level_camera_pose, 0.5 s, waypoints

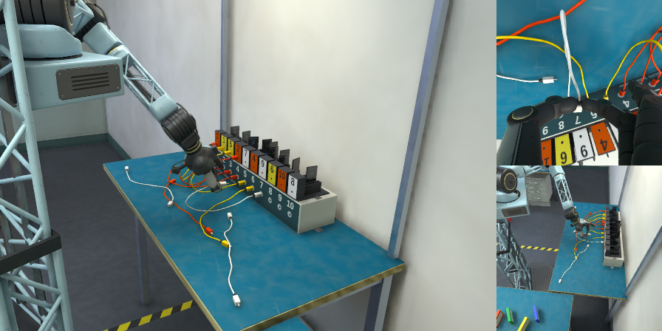R -87 589 1306, 41 84 35, -25 -26 93, 6, tips 0 -16 158, 30 94 176, 0 14 161, -30 94 176. Camera 1493, 1 37 93, 100 -4 0
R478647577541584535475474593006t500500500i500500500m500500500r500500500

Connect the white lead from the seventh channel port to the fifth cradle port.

R484644602523584549446470578000t500507496i500501500m500487493
